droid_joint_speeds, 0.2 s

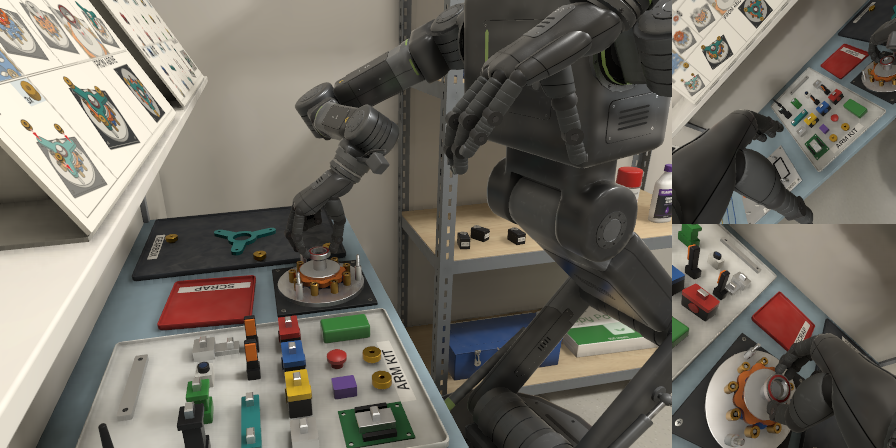R joints 60 40 -84 131 22 -98 95, 379 -123 809, 0 0 -100, 98 -18 0, 34, tips 15 21 124, 24 70 125, 7 70 125, -10 42 58, -22 41 53. L joints 62 89 -28 144 95 -77 33, 302 263 1053, -1 0 -100, -91 41 1, 96, tips 15 12 123, 21 -106 124, 4 -106 125, -13 -107 122, -28 -104 102. Torso joints 262. Base. Camera 648 648 1185, -34 -86 -38, -92 38 -4

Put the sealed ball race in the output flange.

[-0.01, -0.02, -0.01, -0.01, -0.01, -0.01, 0.01, 0.80, 0.000, 0.000, 0.000, 0.000, 0.000, 0.000, 0.000, 0.000, 0.000, 0.000, 0.000, 0.000, 0.000, 0.000, 0.000, 0.00, 0.00, 0.00, 0.00, 0.00, 0.00, 0.00, 0.00, 0.000, 0.000, 0.000, 0.000, 0.000, 0.000, 0.000, 0.000, 0.000, 0.000, 0.000, 0.000, 0.000, 0.000, 0.000, 0.000, 0.000, 0.000, 0.00]
